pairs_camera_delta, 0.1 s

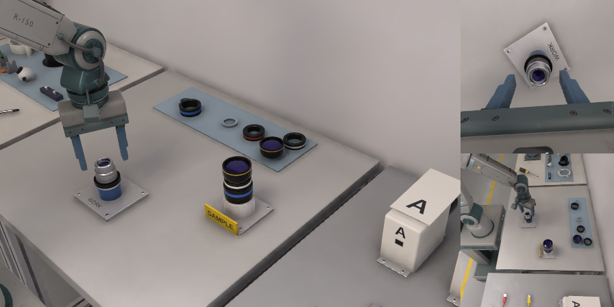R -234 7 1036, 5 81 58, -94 24 -25, 65. Camera 683, -6 -81 -58

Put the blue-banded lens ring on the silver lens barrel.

position x=+18 y=-37 z=+23 rotation rx=-0.8 ry=-8.6 rz=-5.9
